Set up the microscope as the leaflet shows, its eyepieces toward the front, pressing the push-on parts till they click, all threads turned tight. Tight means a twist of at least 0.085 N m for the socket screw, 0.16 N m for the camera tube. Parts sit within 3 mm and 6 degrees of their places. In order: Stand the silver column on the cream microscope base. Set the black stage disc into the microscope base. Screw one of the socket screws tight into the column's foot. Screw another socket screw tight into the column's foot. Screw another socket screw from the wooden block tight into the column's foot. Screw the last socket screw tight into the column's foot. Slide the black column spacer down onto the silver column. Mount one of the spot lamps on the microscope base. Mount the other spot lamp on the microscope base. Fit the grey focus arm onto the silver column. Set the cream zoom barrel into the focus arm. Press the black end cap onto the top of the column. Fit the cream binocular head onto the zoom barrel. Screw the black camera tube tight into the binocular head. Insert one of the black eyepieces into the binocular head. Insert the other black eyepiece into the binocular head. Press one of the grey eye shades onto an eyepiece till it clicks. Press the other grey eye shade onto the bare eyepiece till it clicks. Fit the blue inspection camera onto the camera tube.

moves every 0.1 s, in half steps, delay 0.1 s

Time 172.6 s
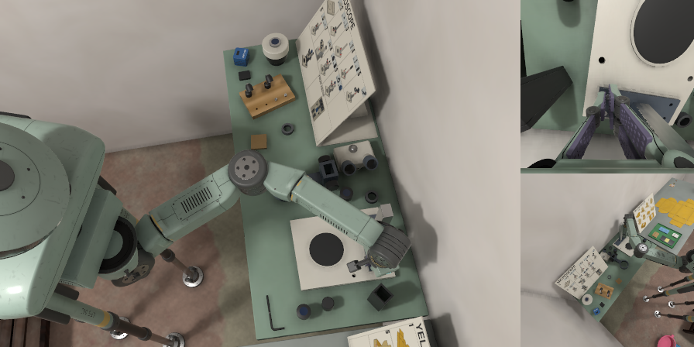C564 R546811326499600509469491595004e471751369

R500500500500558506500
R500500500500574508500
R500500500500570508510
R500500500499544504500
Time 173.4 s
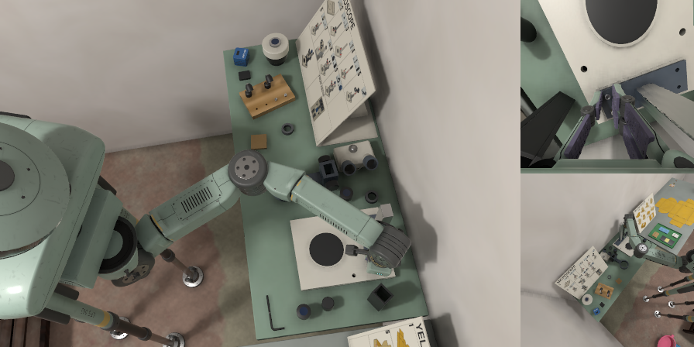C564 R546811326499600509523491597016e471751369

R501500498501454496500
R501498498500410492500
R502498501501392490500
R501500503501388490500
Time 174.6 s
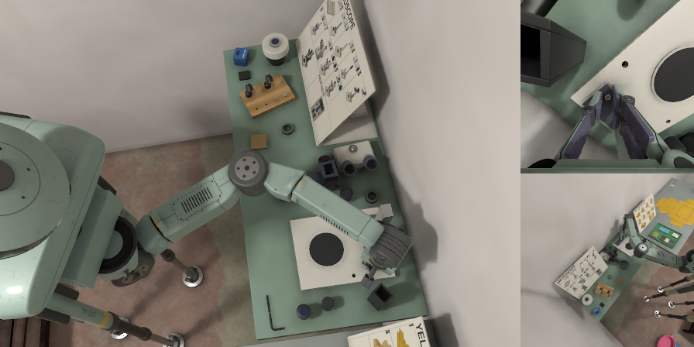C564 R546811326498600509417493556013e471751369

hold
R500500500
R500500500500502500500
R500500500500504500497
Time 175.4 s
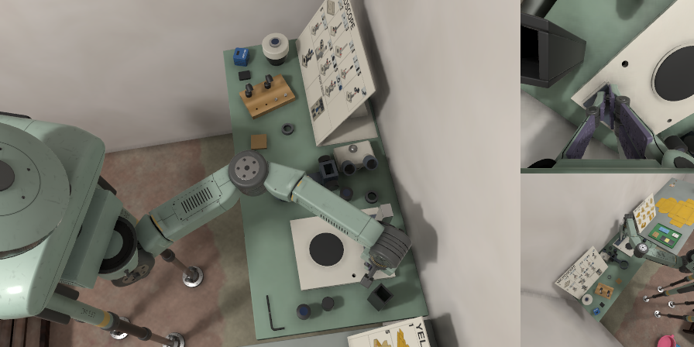C564 R547811326499600509418494557005e471751369

R500500500499530502500
R498500499498560506500
R499500497500574508500
R499500497500572506510
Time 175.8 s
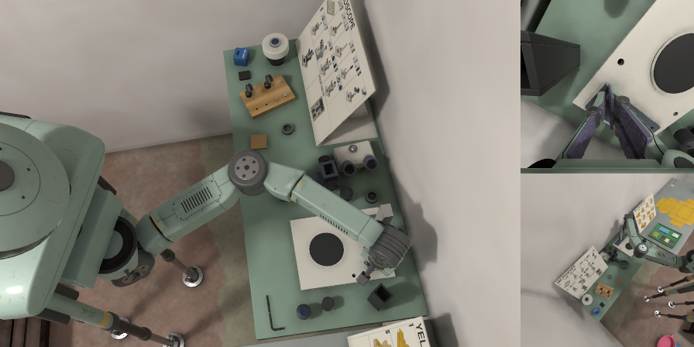C564 R547811326499600509441492581004e471751369

R498500499501546504500
R500500500499520502500
hold
hold
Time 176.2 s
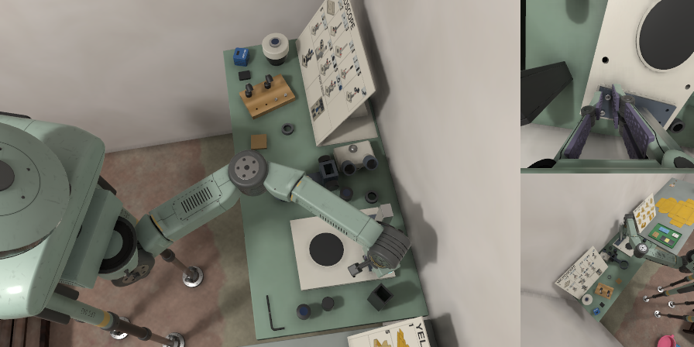C564 R546811326499600509459491591016e471752369

hold
R500500500501478498500
R500500500501458496491
R502500501501466498500
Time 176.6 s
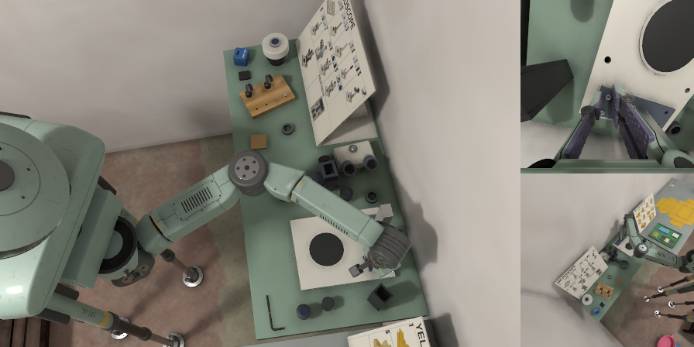C564 R546811326499600510447491584016e471751369

hold
R500500500500498500500
hold
R500500500500502500500
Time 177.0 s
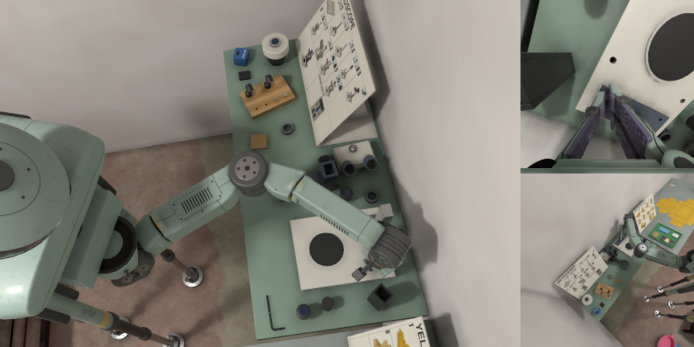C564 R547811326498600510442491581006e471751368

R500500500500504500497
hold
hold
hold
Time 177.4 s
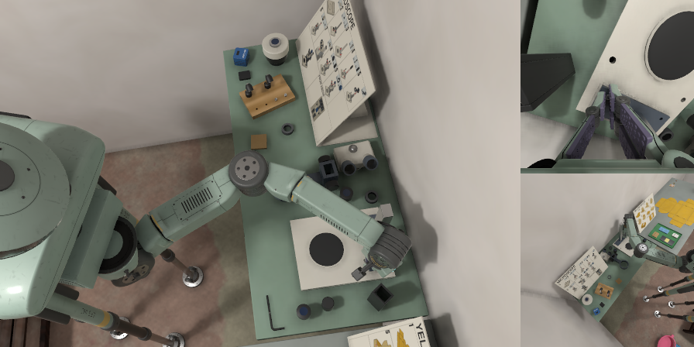C564 R547811326499600510443491582005e471751368

hold
R501500498499530502500
R501500498498560506500
R499500497498574508500
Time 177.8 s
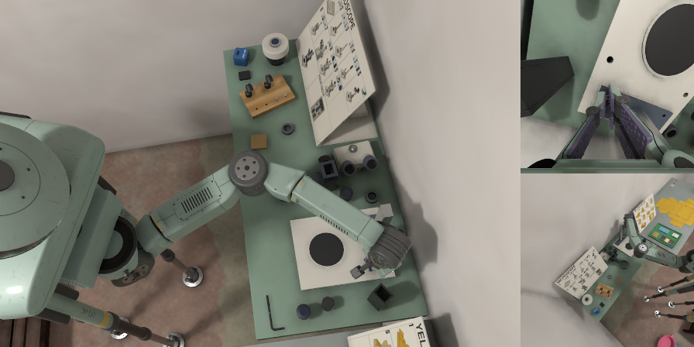C564 R547811326499600509460491591005e471752369

R499500497500572506510
R498500499501548504500
hold
hold
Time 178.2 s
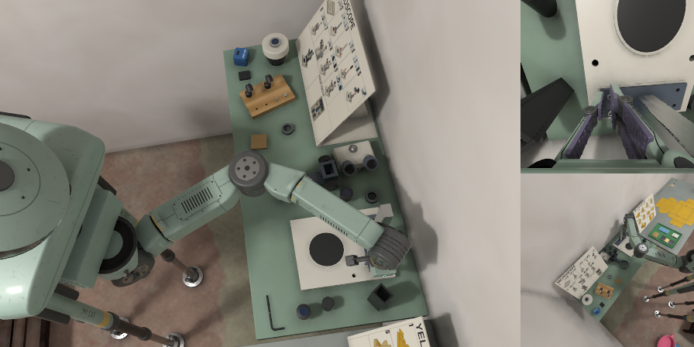C564 R546810325499600509494491599015e471752368

hold
hold
R499500502500508500500
R498498499499516502500
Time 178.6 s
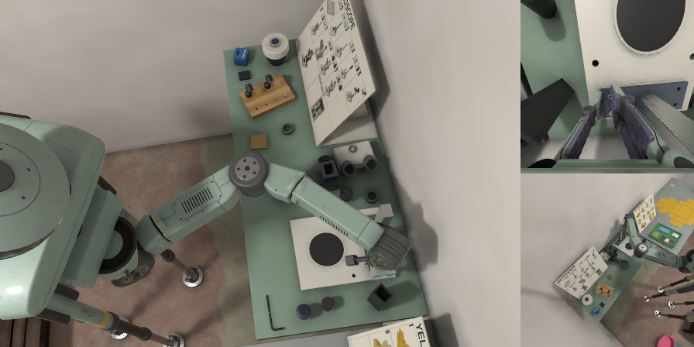C564 R546811325499600509496491600015e471752369

R498498499501520503500
R499496502501522503500
R499494502501522503500
R499494502499522502500
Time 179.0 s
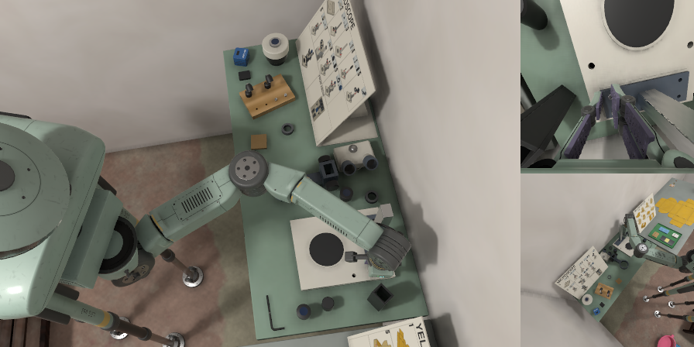C564 R546810325499600509512491599015e471752369

R499492502499522502500
R501492503499522502500
R501490503501522503500
R502488501501522503500
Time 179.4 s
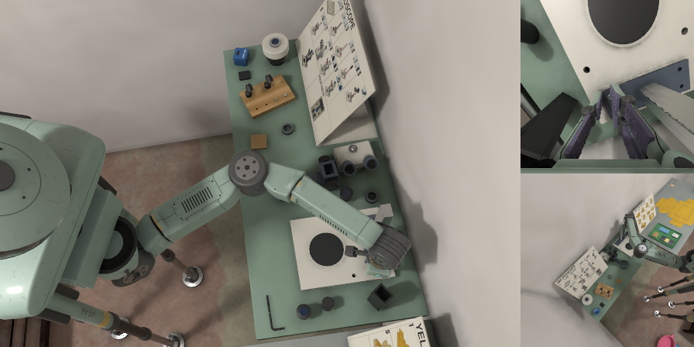C564 R546810325498600509528492596015e471752369

R502488501500522500500
R502488501500522500500
R503488499500514500500
hold
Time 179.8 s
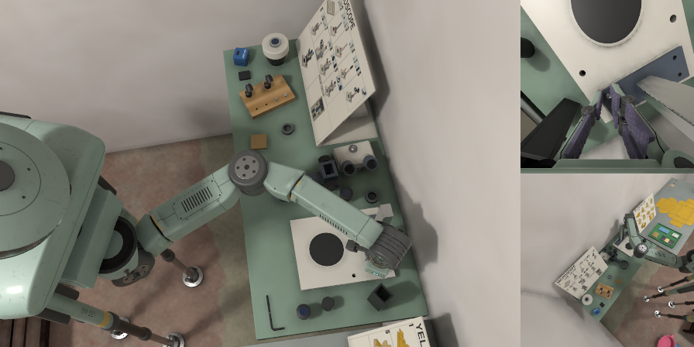C564 R546808325499600509541492591016e471751369

hold
hold
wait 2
R499502502
hold
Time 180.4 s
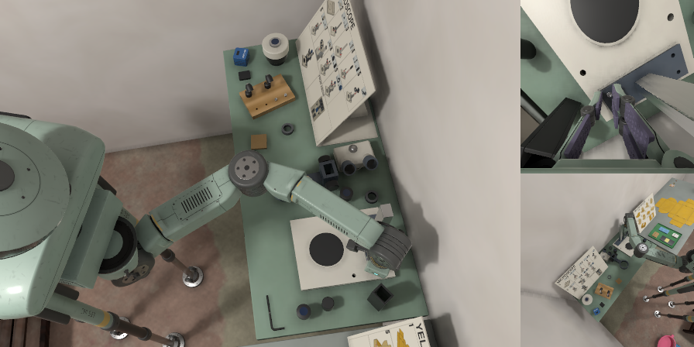C564 R546809325499600509541492591016e471751368

hold
hold
R501490498
R499478497500500500504
R490464497500496500500
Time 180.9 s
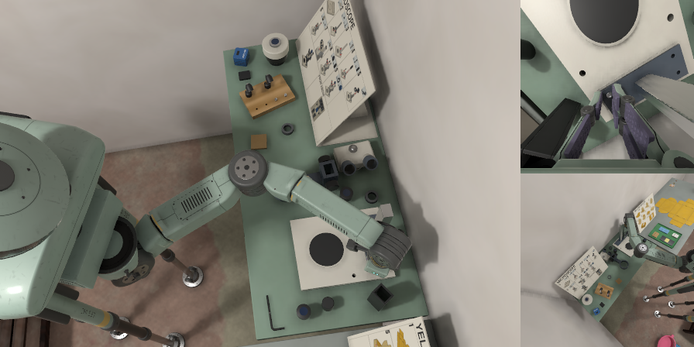C564 R546808325499600509541492591016e471750368

R480462498500488500500
R463468505500478500500
R447480515500470500500
R439486527498464499500
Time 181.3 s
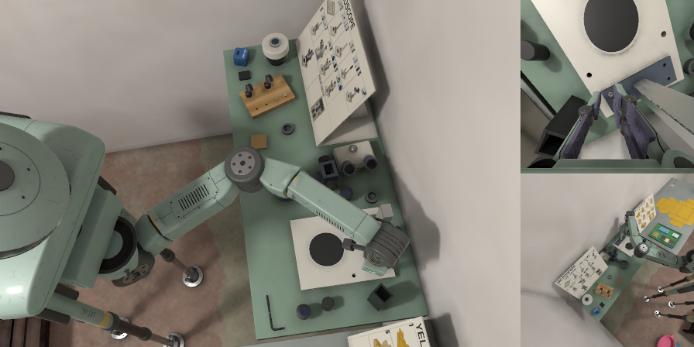C564 R541801325498600509531492595020e467746373

R442490539498462499500
R447492549497460501500
R450494554497460501500
R453496557497462501500
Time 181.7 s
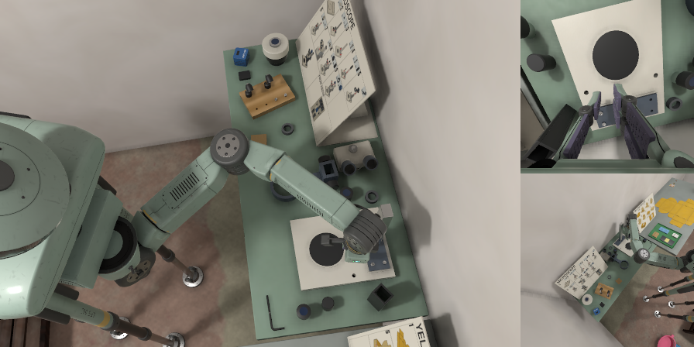C564 R529799334497600507504493600020e457745385

R455496557500462500500
R458496560500462500500
R460498561499462502500
R460498563497462501500
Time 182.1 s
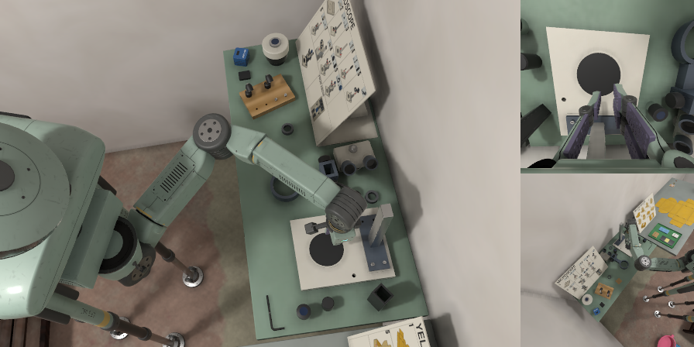C564 R519798347495600505474494596020e446744394

R461498563500462500500
R461498563500462500500
R463500564500462500500
R466500563498464499500
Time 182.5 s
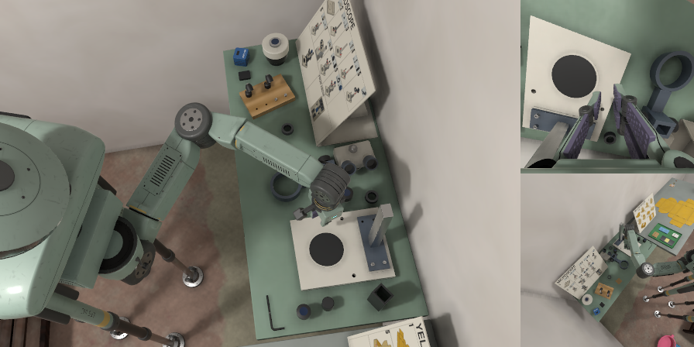C564 R512798359495600503451494587020e435743402

R465500565500462500500
R465498567500462500500
R467500565500462500500
R469500566500462500500
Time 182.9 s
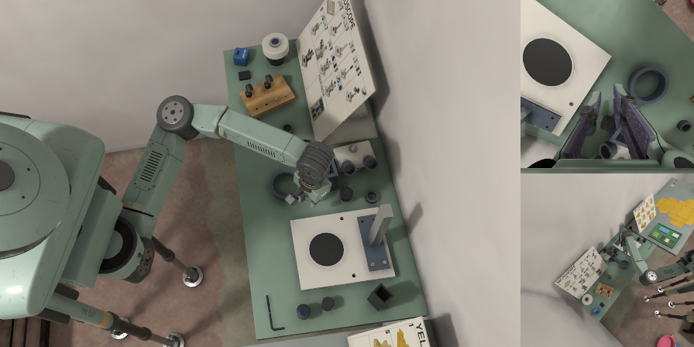C564 R504798373495600501430495571020e423743407

R469500566500462500500
R471500566501462498500
R470502568501462498500
R470502568500464500500
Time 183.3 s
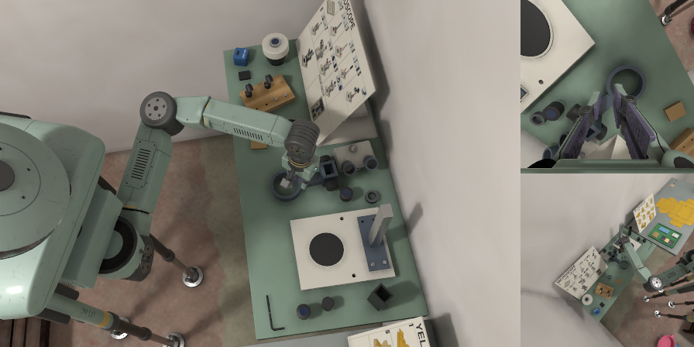C564 R497798388496600500411496546020e412743410

R470502568500464500500
R473502567501462498500
R472502569503460499500
R475502568502462501500
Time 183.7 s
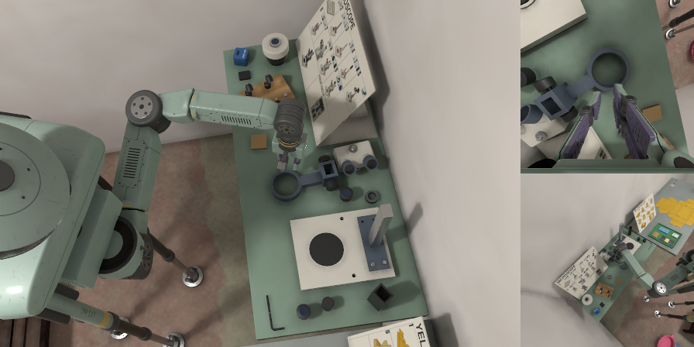C564 R492798400497600498403497524020e404743411

R474502569500462500500
R476504570501462498500
R476504570503462499500
R479504569503464499500
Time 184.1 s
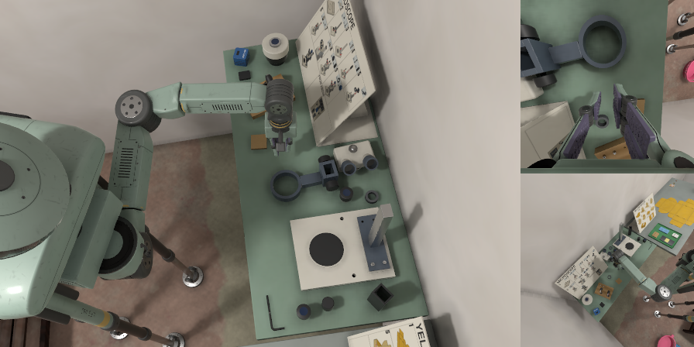C564 R486799416498600498400498493020e398743412

R478504571500462500500
R478504571500462500500
R480506571503462499500
R485506569503462499500
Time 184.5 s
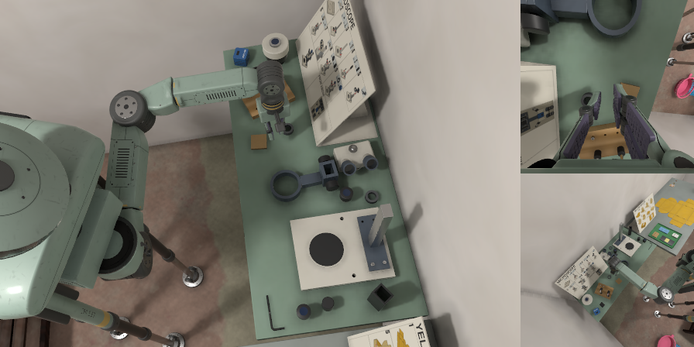C564 R482799429498600498405498470020e395744412

R486506571503462499500
R488508572502462501500
R490508572502462501500
R495510572503462499500
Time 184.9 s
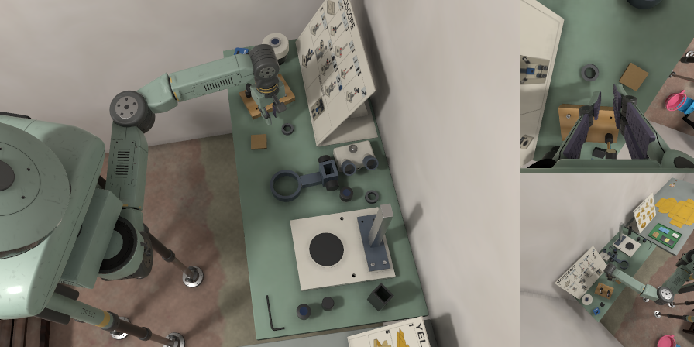C564 R480801444499600498417498445020e397745412

R498512573503462499500
R508516568503462499500
R518518564502464501500
R521518548502472501500
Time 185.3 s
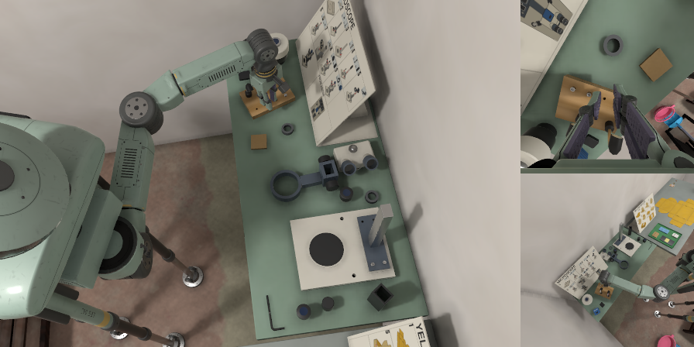C564 R480804459500600499435499424020e405748412

R519512533504478499500
R512506516504488499500
R504502508
R502500501500500500500
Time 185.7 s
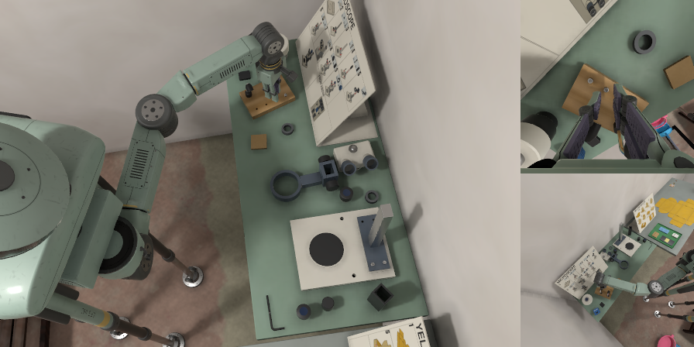C564 R483806465500600500446500416020e410749411

hold
hold
hold
hold
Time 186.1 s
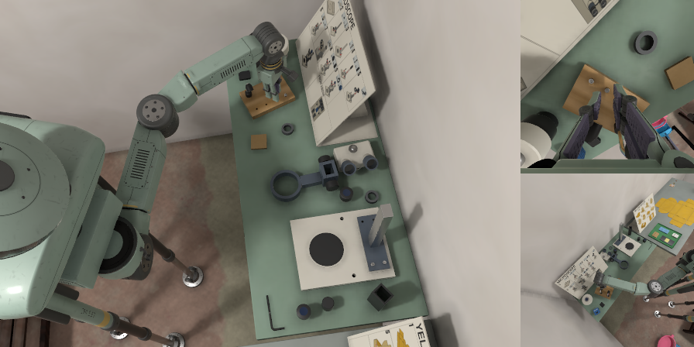C564 R483806465500600500446500416020e410749411

R499510502
R501522503
R501532503
R502532501
R500526500
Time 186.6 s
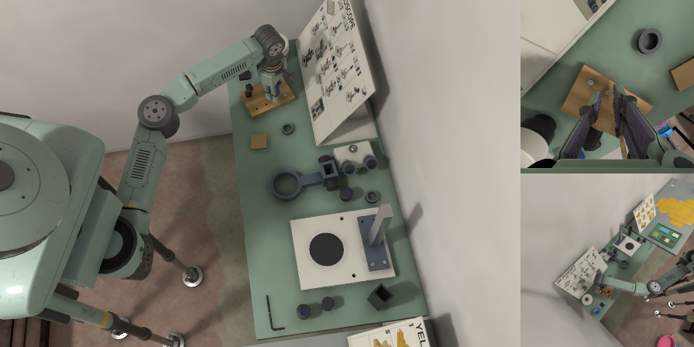C564 R483810465500600500445500416020e411752412

R500516500
hold
hold
R500502500500500500487
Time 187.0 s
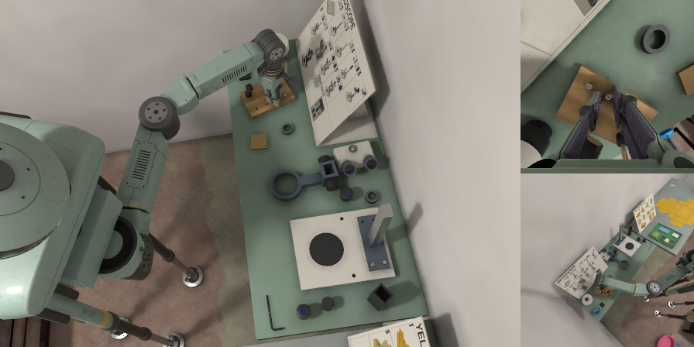C564 R483813465500600500445500416020e410753412

hold
hold
hold
hold
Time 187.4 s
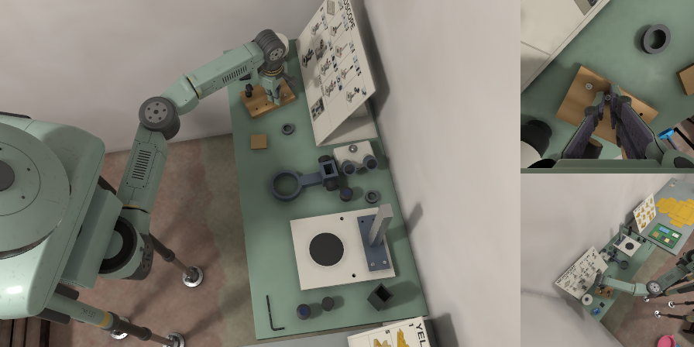C564 R483814465500600500445500416008e410753412

hold
R500500500500500500497
hold
hold
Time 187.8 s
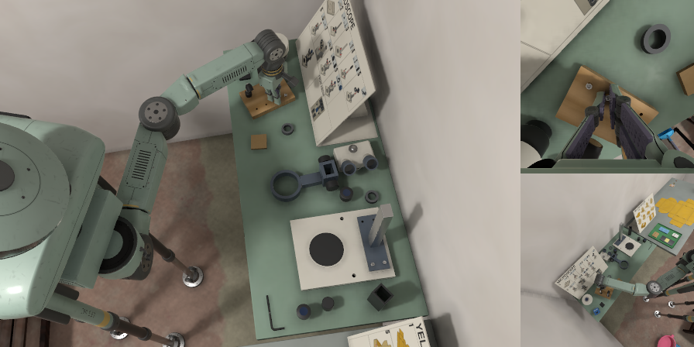C564 R483814465500600500445500416006e410753412

hold
hold
R500488500
R500476500
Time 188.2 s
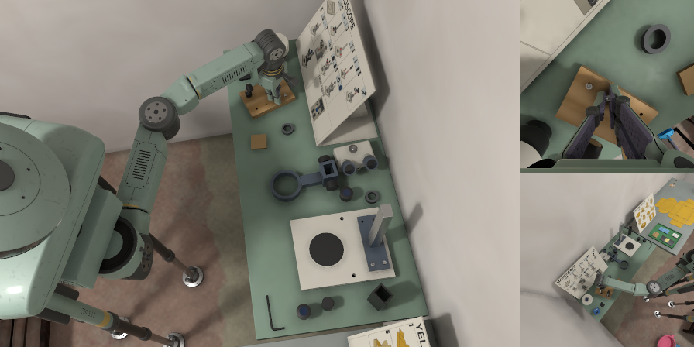C564 R483812465500600500445500416005e410753412

R501458496
R508448488500498500500
R520444464500494500500
R533448441500490500500
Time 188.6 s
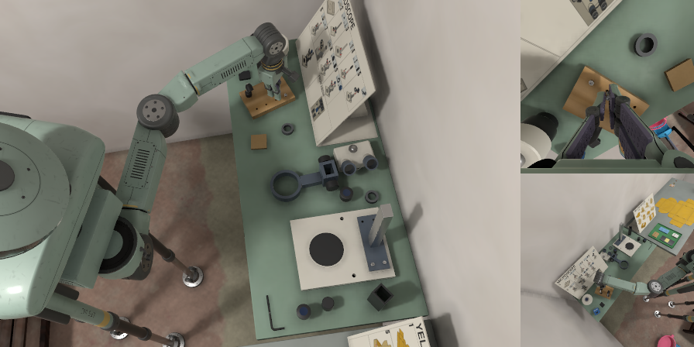C564 R485803462500600500447500415005e411748411

R543458423499486502500
R549472410497486501500
R553482403497486501500
R552486405498486499500
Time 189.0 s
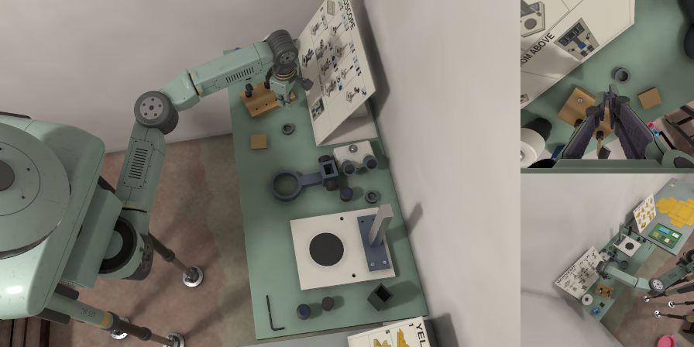C564 R495797444499600500456499410005e412743410

R553488403498486499500
R553492403498486499500
R554494401496486501500
R553496403496486501500
